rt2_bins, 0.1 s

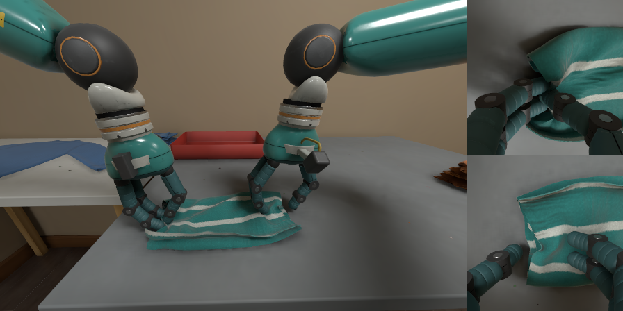R 437 -84 826, 1 8 -100, -11 99 8, 44, tips 0 -32 145, 12 30 146, -12 30 146. L 408 121 818, 1 -14 -99, 7 -99 14, 0, tips 0 5 145, 12 -3 147, -12 -4 147. Base. Head 0 22. Camera 197 0 1018, 93 0 -37, 0 -100 0

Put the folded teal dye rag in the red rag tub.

0 128 128 125 128 128 128 165 128 128 128 128 128 128 128 128 128 128 128 128 128 128 128 255 128 128 128 128 128 128 128 128 128 128 128 128 128 128
